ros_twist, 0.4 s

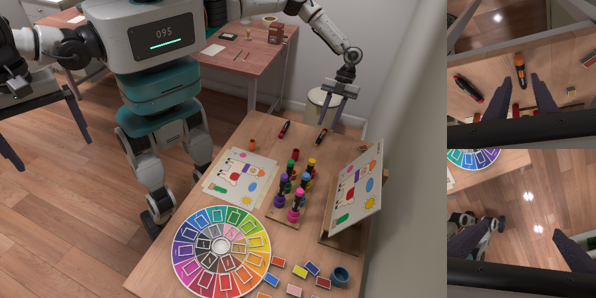R 336 -381 337, 0 0 -100, 0 -100 0, 128. L 445 480 53, 18 -47 -87, 93 36 0, 38. Base. Camera 912 -332 759, -59 41 -70, 59 81 -2

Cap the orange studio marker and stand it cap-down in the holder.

right_twist: {linear: {x: 0.000, y: 0.000, z: 0.000}, angular: {x: 0.00, y: 0.00, z: 0.00}}
right_gripper: {position: 0.128}
left_twist: {linear: {x: 0.000, y: -0.002, z: -0.026}, angular: {x: 0.00, y: 0.00, z: 0.00}}
left_gripper: {position: 0.038}
cmd_vel: {linear: {x: 0.000, y: 0.000}, angular: {z: 0.000}}
